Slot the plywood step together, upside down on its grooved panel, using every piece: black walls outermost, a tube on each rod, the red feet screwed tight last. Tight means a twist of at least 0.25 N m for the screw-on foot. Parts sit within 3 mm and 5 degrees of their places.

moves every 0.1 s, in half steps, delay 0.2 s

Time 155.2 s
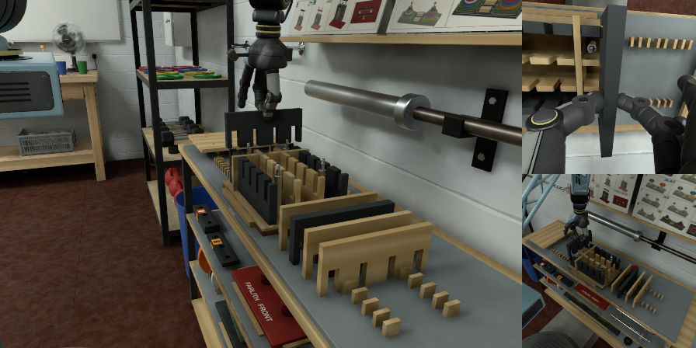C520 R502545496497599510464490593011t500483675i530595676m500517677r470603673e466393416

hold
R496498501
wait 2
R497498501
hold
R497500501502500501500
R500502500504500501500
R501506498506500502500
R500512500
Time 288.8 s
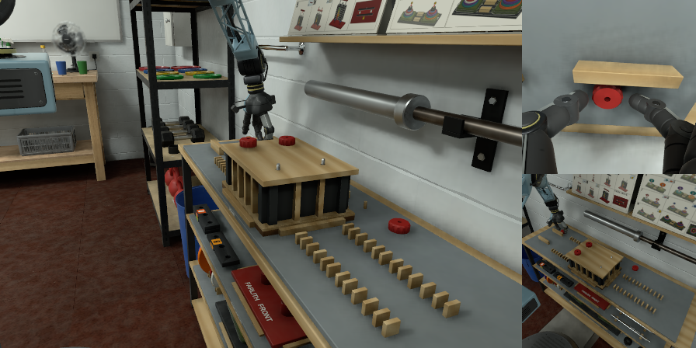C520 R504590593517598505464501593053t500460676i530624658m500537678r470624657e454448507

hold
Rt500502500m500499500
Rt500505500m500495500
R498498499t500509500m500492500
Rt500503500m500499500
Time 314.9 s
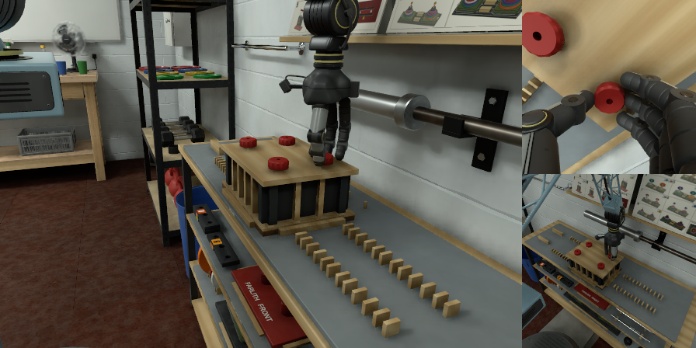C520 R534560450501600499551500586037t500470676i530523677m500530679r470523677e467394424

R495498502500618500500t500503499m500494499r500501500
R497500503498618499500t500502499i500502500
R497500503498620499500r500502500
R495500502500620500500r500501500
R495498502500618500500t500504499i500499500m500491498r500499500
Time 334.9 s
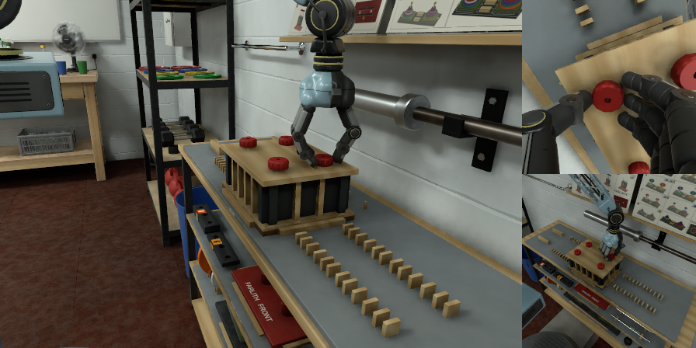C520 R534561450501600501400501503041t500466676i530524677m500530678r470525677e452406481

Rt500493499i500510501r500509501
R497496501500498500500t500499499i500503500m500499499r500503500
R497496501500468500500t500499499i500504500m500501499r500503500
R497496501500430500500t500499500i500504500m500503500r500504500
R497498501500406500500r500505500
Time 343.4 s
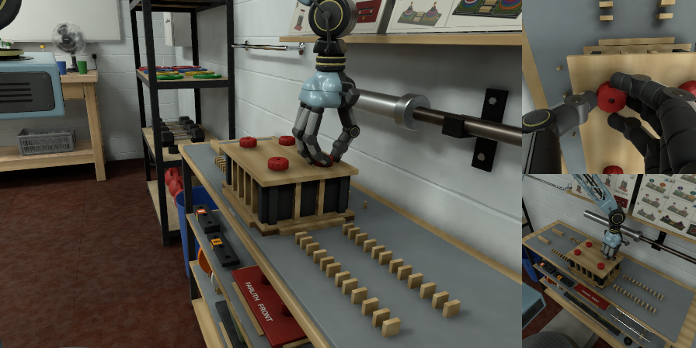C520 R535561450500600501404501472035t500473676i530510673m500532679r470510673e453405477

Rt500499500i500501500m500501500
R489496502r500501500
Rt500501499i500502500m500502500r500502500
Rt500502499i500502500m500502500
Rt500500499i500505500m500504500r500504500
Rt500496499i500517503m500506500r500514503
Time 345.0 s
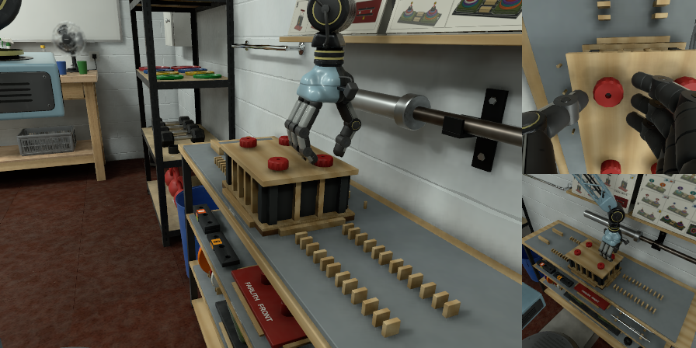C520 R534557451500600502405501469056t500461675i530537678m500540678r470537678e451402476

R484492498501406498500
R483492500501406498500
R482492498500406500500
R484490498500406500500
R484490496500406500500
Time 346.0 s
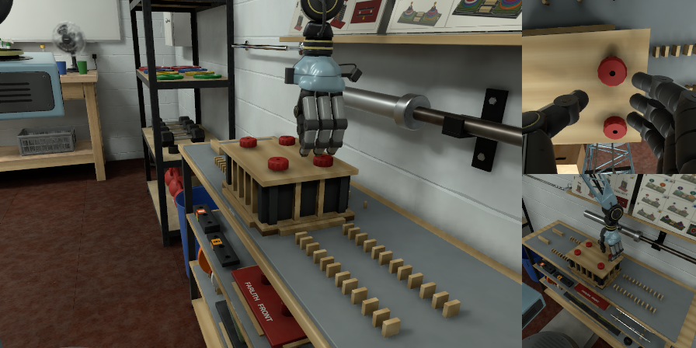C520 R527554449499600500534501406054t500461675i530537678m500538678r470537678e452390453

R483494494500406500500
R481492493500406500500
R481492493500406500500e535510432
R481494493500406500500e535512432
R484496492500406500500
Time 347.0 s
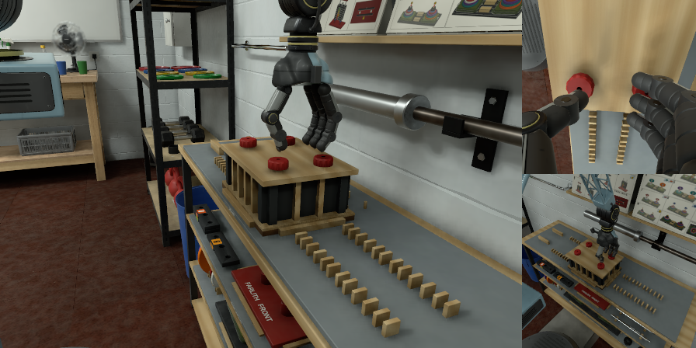C520 R519552445500600499589501545054t500461676i530537678m500538678r470537678e453383429

R482500496499406502500
R482500496500406500500
R483498494500406500500
R483498494500406500500
R485500495500406500500
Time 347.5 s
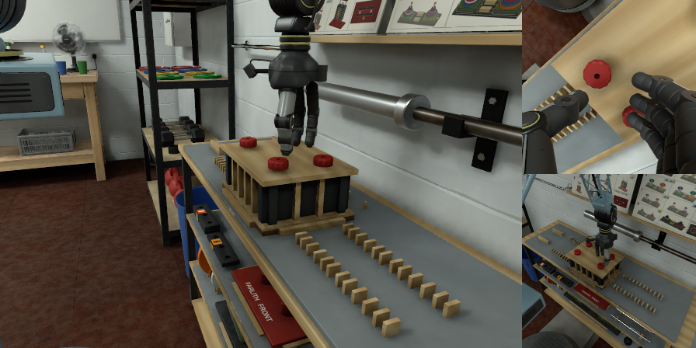C520 R516552443500600499524501597054t500461676i530537678m500538678r470537678e454383418

R484500496500406500500
R484500496500406500500
R487500495500406500500
R487502495500406500500
R489502496500406500500
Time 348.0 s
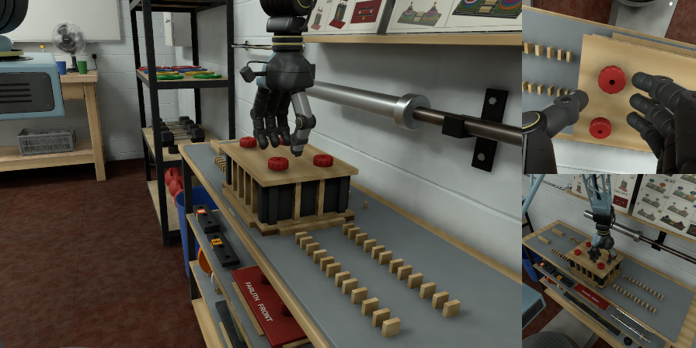C520 R512552442501600500443501582054t500461676i530537678m500538678r470537678e455384406

R488504498502404501500
R489504500500404500500e542550413
R489504500500406500500e541554417
R491504501500412500500
R492506504500420500500
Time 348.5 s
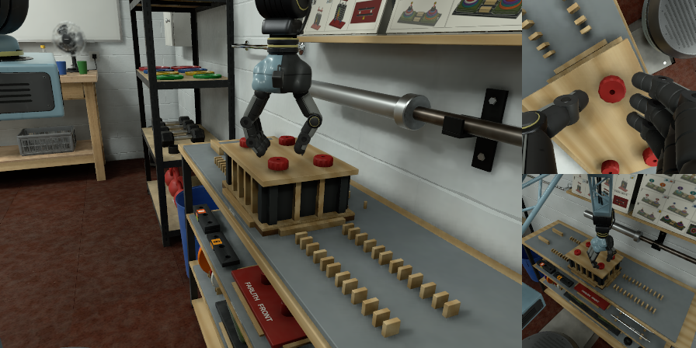C520 R510553441500600501401500511054t500461676i530537678m500538678r470537678e458388392

R492504504500438500500
R494502504500456500500
R497500503500478500500
hold
hold
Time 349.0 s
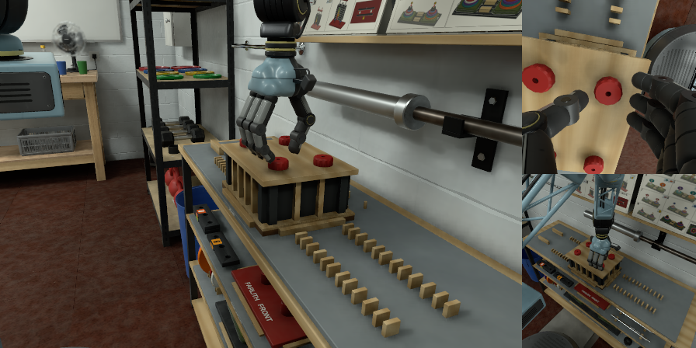C520 R509554441500600501412500453054t500461676i530537678m500538678r470537678e461393383

R496498501
hold
hold
R497498501
hold
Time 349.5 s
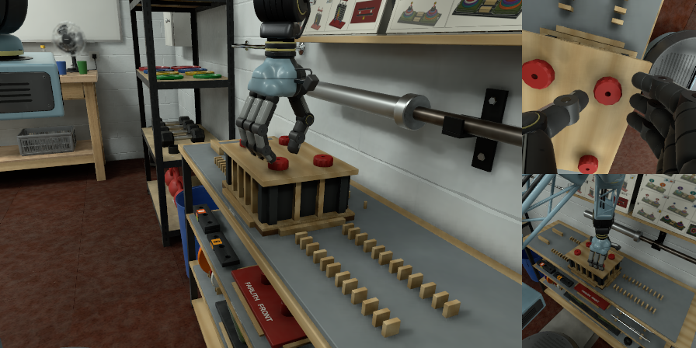C520 R509554441500600501415500448054t500461676i530537678m500538678r470537678e461394382

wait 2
R497508503
R497520503
R499526504
R499522504t500501500i500499500m500498500r500499500
R497512503t500505500i500495500m500495500r500495500
Rt500508500i500492500m500492500r500492500
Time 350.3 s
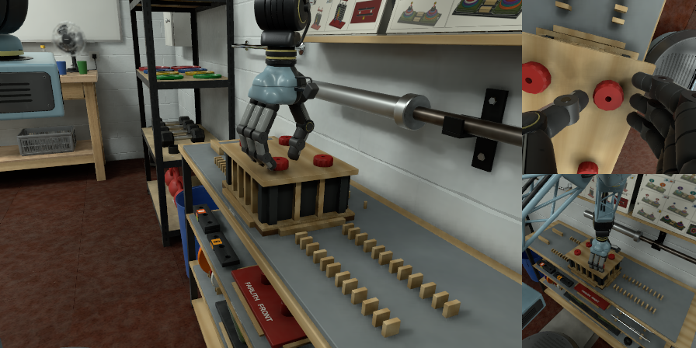C520 R509559441499600501415500448054t500461676i530537678m500538678r470537678e463396383

Rt500506500i500495500m500494500r500495500
Rt500505499i500498500m500497500r500498500
Rt500500501
Rt500499500i500496500m500496500r500496500
hold
hold
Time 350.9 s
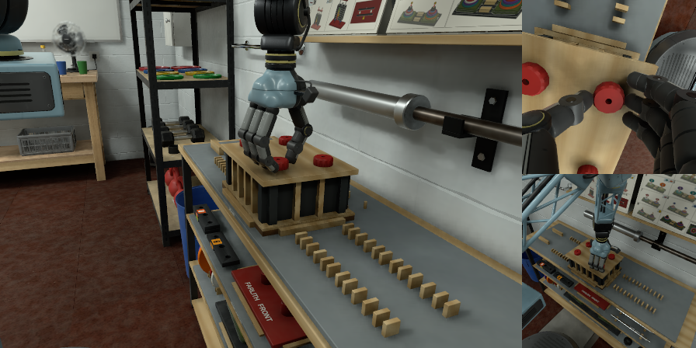C520 R509560441499600501415500448041t500467676i530531678m500531678r470531678e465397384

Rt500508498m500497499
Rt500516496i500496499m500494498r500496499
Rt500522494i500492498m500490497r500492498
Rt500519494m500489497
Rt500519494i500493498m500485496r500493498
Rt500516495i500497499r500497499
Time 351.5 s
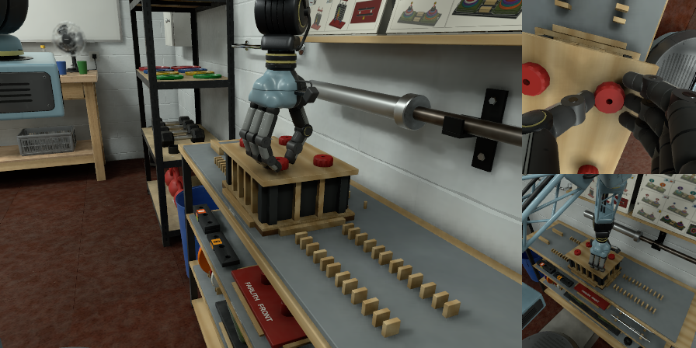C520 R509560441500600501415500448036t500471675i530524677m500530678r470524677e465397384

Rt500513496i500500501m500489497r500500501
R494498500500506500500t500510497i500503501m500490498r500503501
R494500498500538500500t500508498i500504501m500491498r500504501
R494500500500574500500t500506499m500492499
R493498502498596499500t500505499i500503501m500493499r500503501
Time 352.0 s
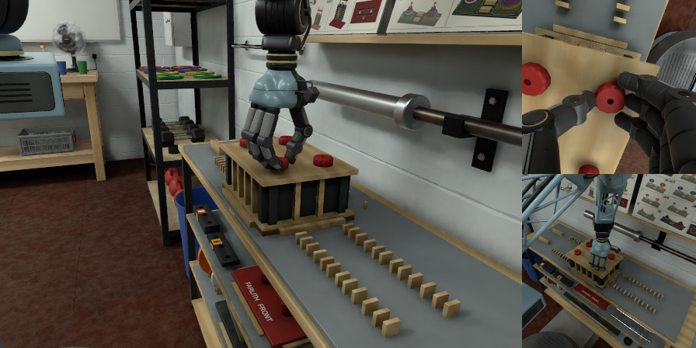C520 R509560441499600501414500449035t500472675i530519676m500530678r470520676e465397384

R494500500498604499500m500491499
R493500502500606500500
R495500502500608500500m500492498
R495500502500610500500i500501500m500494498r500501500
R495500502498612499500t500505498
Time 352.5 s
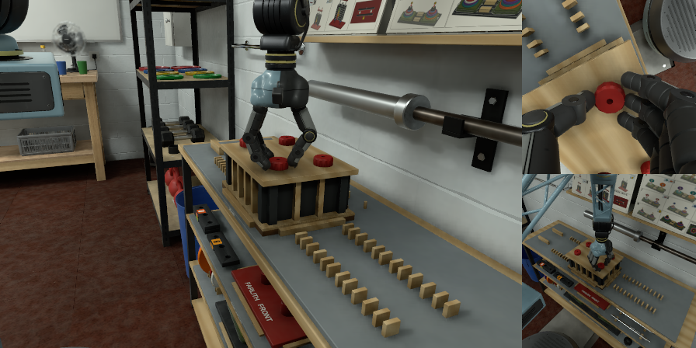C520 R509560441500600501403500525036t500470676i530523677m500529679r470524677e462391396

R495500502498614499500m500493498
R494500504500616500500t500507498m500492498
R494500504500618500500t500510498i500498500m500491498r500498500
R497500503500620500500t500513497i500496499m500490498r500496499
R496500505498620499500t500513496m500489497
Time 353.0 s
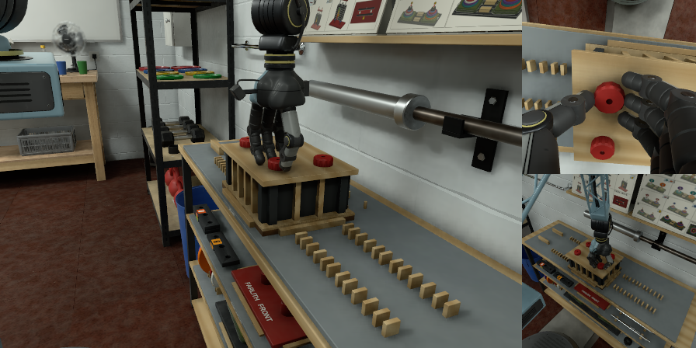C520 R509560441501600500468500595036t500470675i530524677m500529678r470524677e458386412

R496498505500620500500i500498499r500498499
R496500505500620500500t500509497i500501500m500492498r500501500
R496500505500620500500t500507498
R498498506498618499500t500506499i500503501m500493499r500503501
R498498506498618499500m500490498
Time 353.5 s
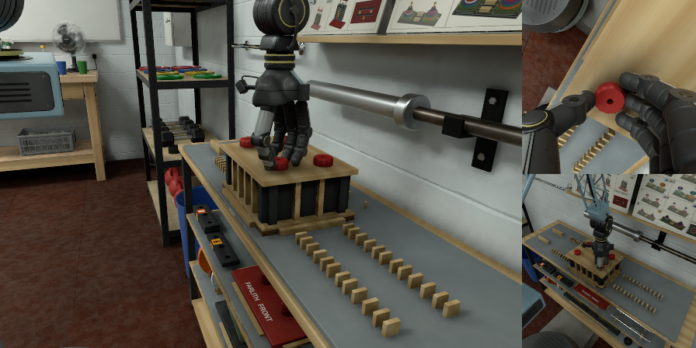C520 R509560440500600500568500573036t500471675i530521676m500530678r470521676e455384426

R498500506500620500500i500501500r500501500
R499500504500620500500
R499500504500620500500m500492498
R497500503500620500500t500506498m500491498r500501500
R497500503500620500500
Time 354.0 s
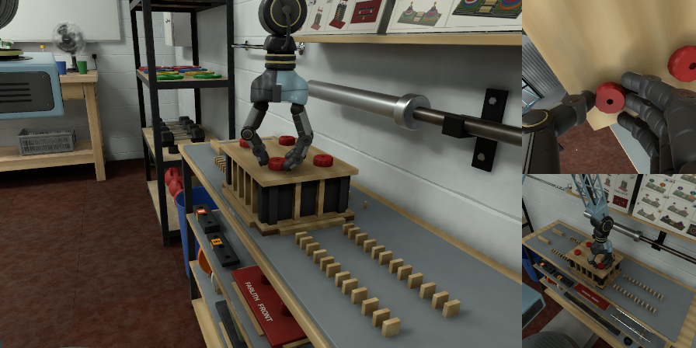C520 R509560441499600500597500476036t500471676i530523677m500530678r470523677e452385439

R497500503499618502500
R497500503499618502500t500507498
R497500503498616499500t500508498m500490498r500499500
R495500502498614499500t500509498i500499500
R494500504500614500500r500498500
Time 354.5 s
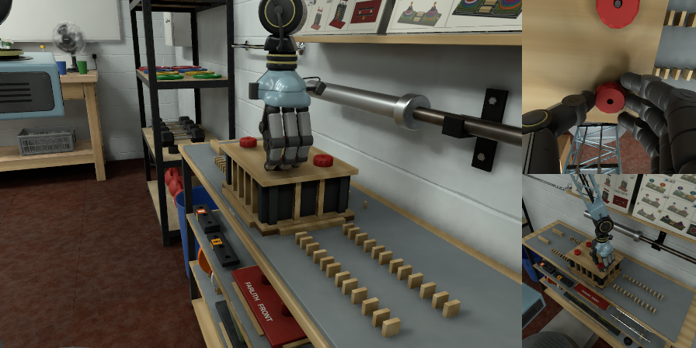C520 R509560441499600501527501404036t500471675i530523677m500530678r470524677e449387452

R495500502500614500500t500508498r500499500
R493500502499612502500t500507498m500492498
R492500504499610502500t500505498i500501500r500501500
R492500504500608500500t500505499i500502501m500493499r500502501
R492500504500604500500t500504499
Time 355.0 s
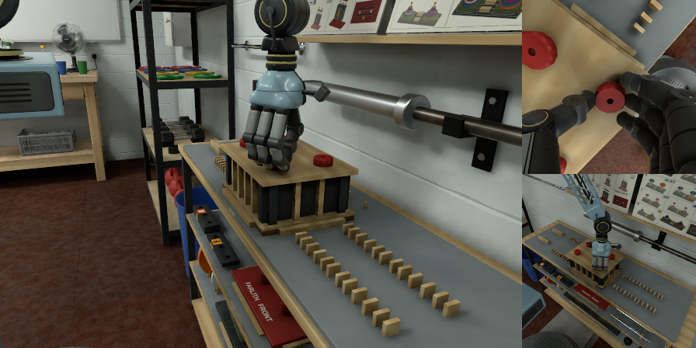C520 R509560441500600501432500426036t500471676i530522677m500530678r470523677e445391466

R492500504500590500500t500503499i500501500m500495499r500501500
R494502504499560502500t500501500i500499500m500499500r500499500
R494500504499530502500t500501500i500499499m500501500r500499499
R494500504500510500500t500501500i500500499m500502500r500500499
R495500502500502500500t500500499i500501500m500502500r500501500
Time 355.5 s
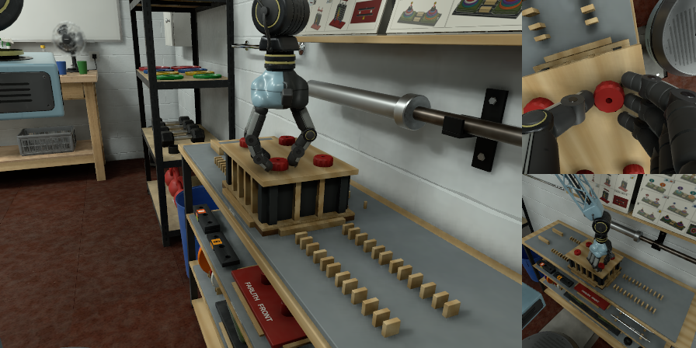C520 R509560441501600501400501499037t500469676i530524677m500529679r470524677e442396478

Rt500499499i500502500r500502500
Rt500497499i500505500m500504499r500505500
Rt500493500i500510501m500507500r500510501
Rt500492500i500510501m500505500r500510501
R497498501500490500500t500497500i500505501m500499500r500505501
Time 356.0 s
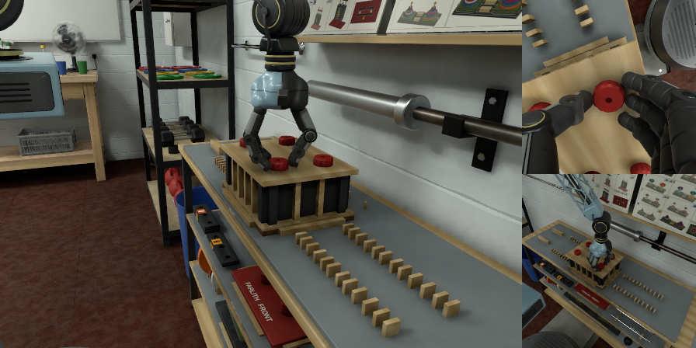C520 R509560441500600501400500504042t500467675i530525677m500532679r470525677e442397479

R497498501500456500500t500497501i500505501m500501500r500505501
R497498501500422500500i500504501
R497496501501402498500t500499500i500504500
R497496503501396498500r500502500
R497496501501394498500
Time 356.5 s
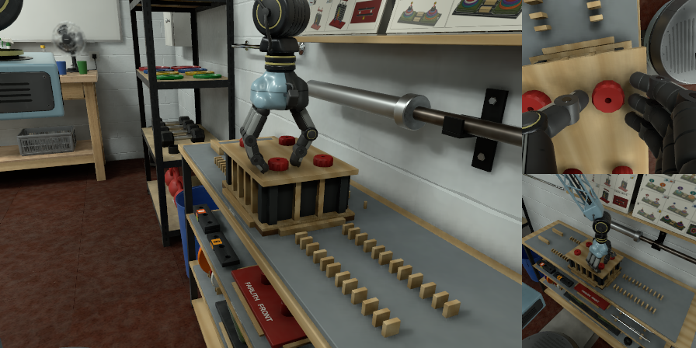C520 R509561441500600501403500476053t500460676i530535678m500537678r470536678e443395475

R497496501500392500500
R497496501500392500500
R497496503500390500500
R497498503501386498500
R497498501501384498500
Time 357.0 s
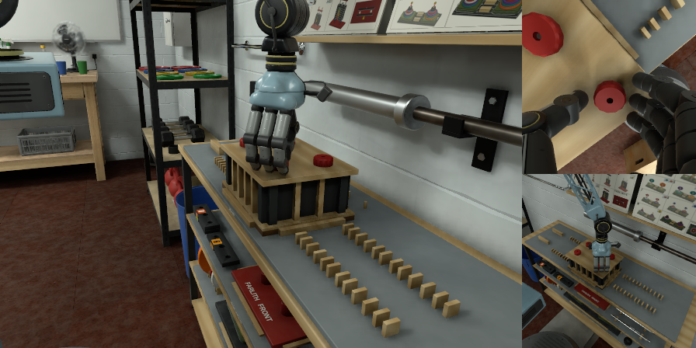C520 R509560441499600501463500407054t500460676i530537678m500537678r470537678e447390461

R497496501500382500500
R497496501500380500500
R497498501500380500500
R496498499500380500500
R497496501500380500500
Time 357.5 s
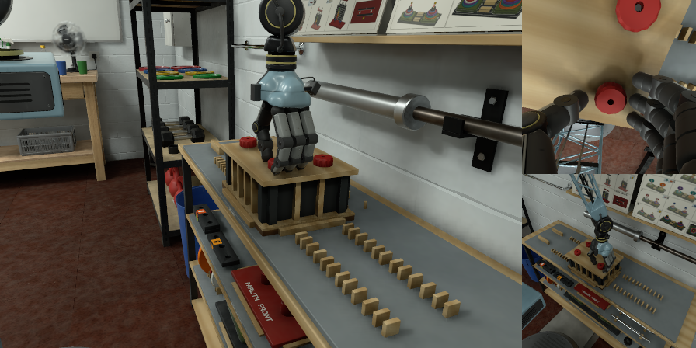C520 R509560441499600500562500422054t500460676i530537678m500537678r470537678e450386448

R497496503500382500500
R497498501500382500500
R496498501500380500500
R497498501500380500500
R497498501500382500500
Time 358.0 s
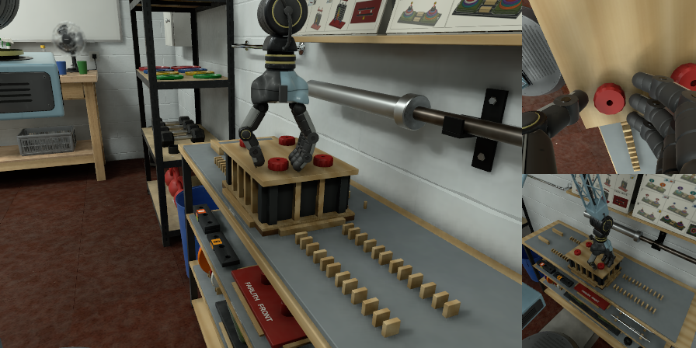C520 R509560441500600499599501517054t500460676i530537678m500537678r470538678e453385436

R497498501500382500500
R497498501500380500500
R497498501500380500500
R497498501500380500500
R497498501500382500500
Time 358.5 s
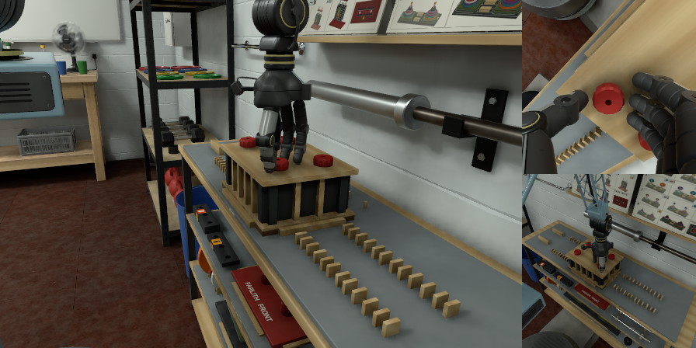C520 R509560441501600499532501595054t500460676i530537678m500537678r470538678e456385423

R497500501500384500500
R497500501500386500500
R497498501500388500500e543544401
R497498501500390500500
R498498499500392500500
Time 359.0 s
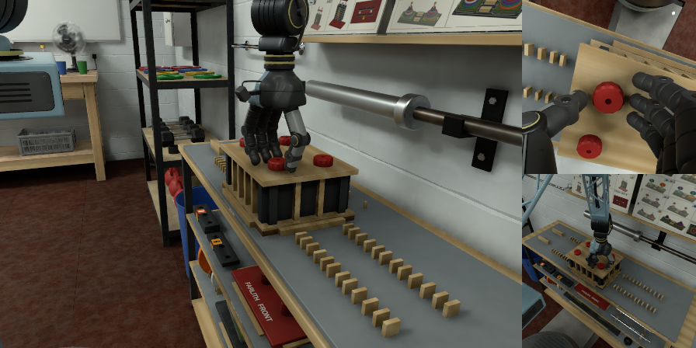C520 R509560441501600500433500574054t500460676i530537678m500537678r470538678e459387408

R497500501500394500500
R497500503500398500500t500503500i500497500m500496500r500496500
R495500502500400500500t500507500i500493500m500492500r500493500
R496500501500410500500t500510500i500490500m500494500r500490500
R496500501500444500500t500505500i500496500m500494500r500495500
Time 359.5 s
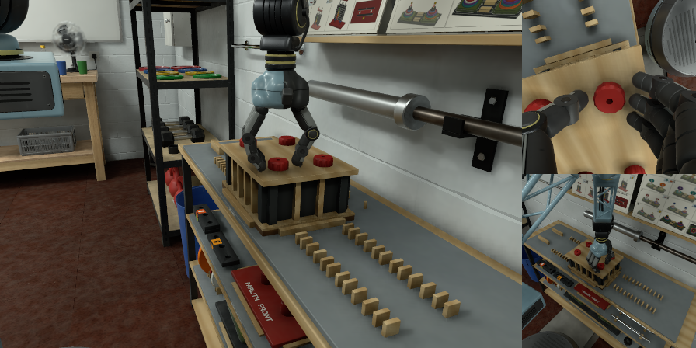C520 R509560441500600501401500488053t500461676i530537678m500537678r470537678e464393391

Rt500501500i500496500m500495500r500495500
R496498505500498500500t500504499i500499500m500497499r500498499
Rt500512497i500495499m500493498r500494499
Rt500516495i500494498m500492497r500494498
Rm500491497
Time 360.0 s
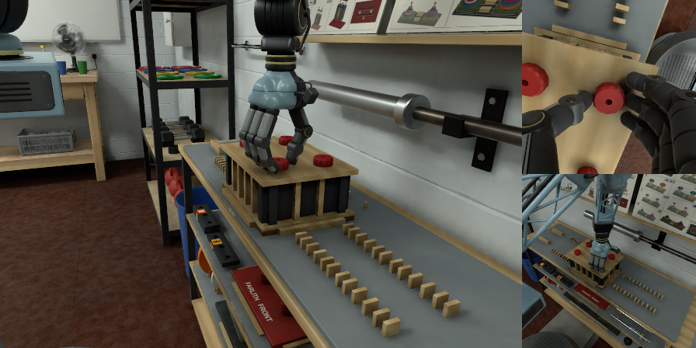C520 R509560441500600501415500447041t500466676i530529678m500530679r470528678e465397384

R496498501500508500500t500516495i500495499m500488497r500495499
R494498500500544500500t500517494i500496499m500486496r500496498
R493498502500578500500r500497499
R493498502498598499500t500518494i500496499m500484496r500496499
R492496499498604499500t500517495r500498500
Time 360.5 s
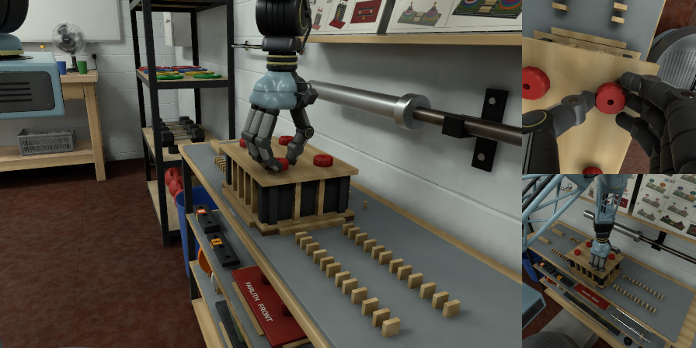C520 R509560441499600501413500451038t500470675i530522676m500531678r470521676e465396386

R493496502501608498500i500498500
R492498504501608498500t500516496i500500501m500485497
R492498505500610500500t500513496i500502501m500486497r500502501
R492498505498612499500t500512497i500503501m500488498
R493498506498616499500t500510497i500503501m500490498r500503501
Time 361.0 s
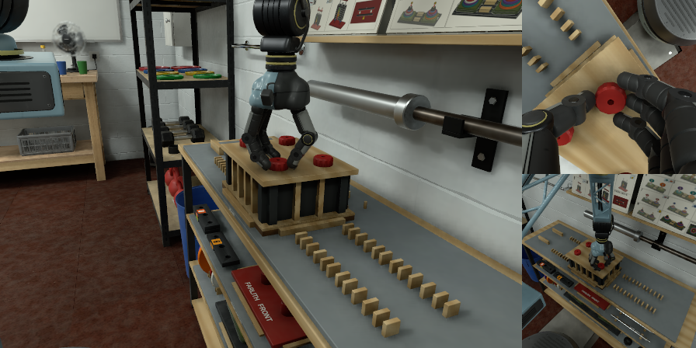C520 R509560441501600501410500545038t500471675i530518675m500532678r470517675e461390400

R493498506500618500500t500508498i500503501m500491498r500503501
R494498504500620500500t500508498i500503501m500491498r500503501
R496498505500620500500t500508498
R496498505498622499500
R496498505498622499500
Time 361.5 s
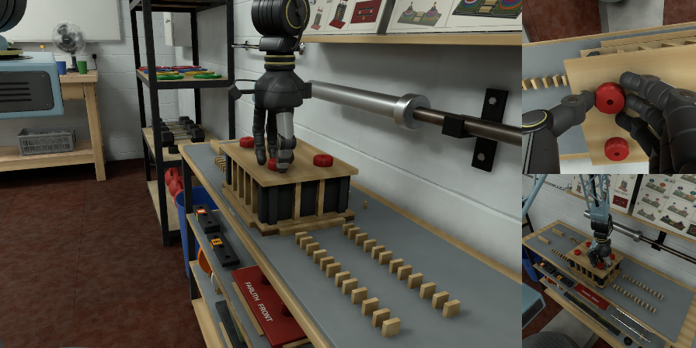C520 R509560440501600500491500600038t500470676i530522677m500531679r470521677e458386415

R498498506500622500500
R498498506500622500500
R498498506500620500500t500509498m500490498
R498498506498620499500
R499498504498620499500
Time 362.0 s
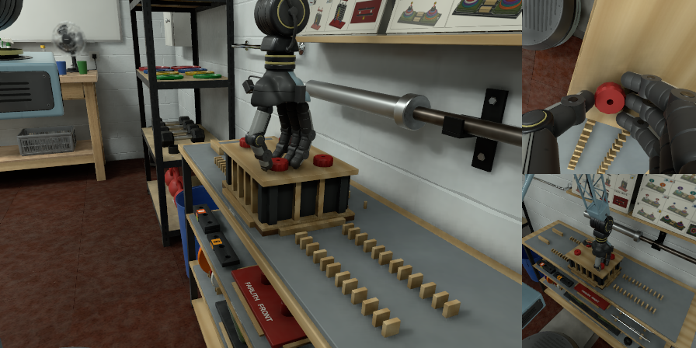C520 R509560441500600500583500556038t500470676i530523677m500531679r470522677e455385429

R499498504498622499500
R499498504500622500500
R497500503500620500500
R497500503498618499500t500507498m500490498r500501500
R497498501498618499500t500506498m500492498
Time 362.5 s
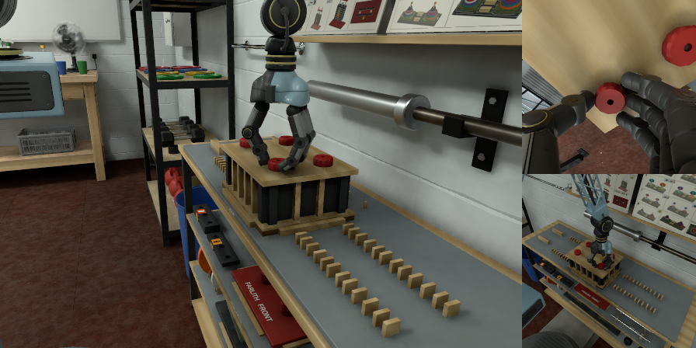C520 R509560441499600500589501454038t500470676i530523677m500532679r470522677e452385442

R497498503500618500500i500501500
R496500501500618500500m500490498
R496500501500616500500t500507498
R495498502499614502500t500508498i500499500m500489498r500499500
R492498504499612502500t500510497i500498499m500489497
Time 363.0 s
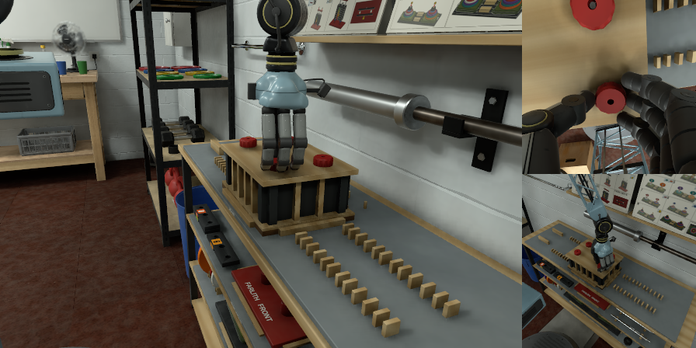C520 R509561441499600501504501400039t500470676i530524677m500532679r470523677e449388455

R492500504497610501500
R492500504498608499500m500488497r500498499
R492500504500606500500i500499500r500499500
R492500504500606500500
R492500504499590502500t500506499m500494499
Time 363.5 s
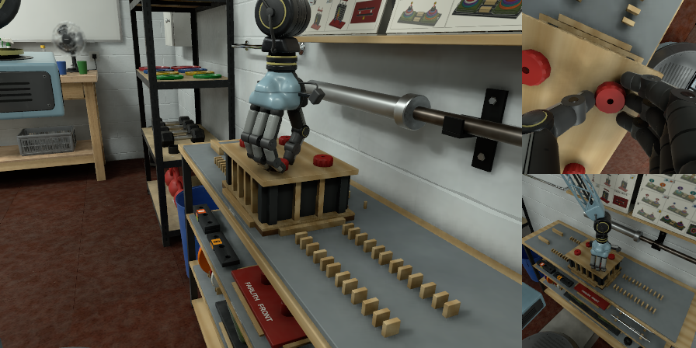C520 R509561441500600501418500443038t500470675i530522676m500531678r470522677e445393470

R492498505500556500500t500501500m500499500
R492498504500526500500t500500499i500501500m500501500r500501500
Rt500500499i500502500m500501500r500502500
Rt500501500m500502500
R495500502t500501500i500503500m500502500r500502500
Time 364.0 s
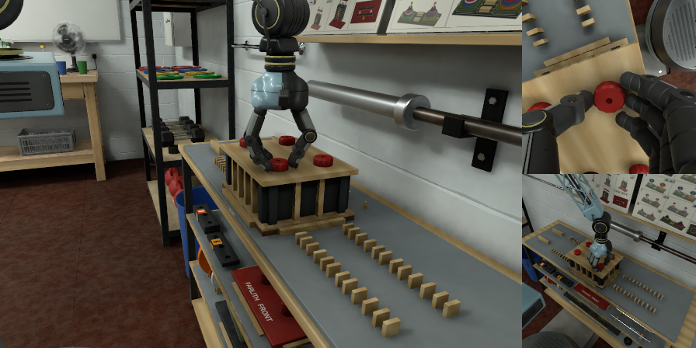C520 R509560441501600501400501504040t500468676i530522676m500531679r470521677e442397478

Rt500497500i500505500m500505500r500505500
R497498503500500500500t500494500i500510501m500506500r500511501
Rt500493500i500510501m500504500r500511501
R497498501500492500500t500498500i500505501m500498500r500506501
R497498501500456500500t500497500i500505501m500500499r500505501
